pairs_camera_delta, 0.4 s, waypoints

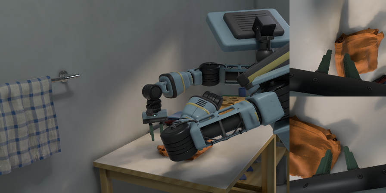R 58 185 1488, 12 98 13, -99 12 5, 30. L 220 199 1365, -17 86 49, -53 -50 69, 30. Base. Camera 1280, -7 -98 -18

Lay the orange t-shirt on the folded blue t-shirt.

R: position x=+5 y=-28 z=+8 rotation rx=-0.7 ry=-5.4 rz=+1.5 | L: position x=+10 y=-28 z=+7 rotation rx=-4.7 ry=+5.1 rz=+1.9 | base forward=+0 left=+0 turn_left=+0.0
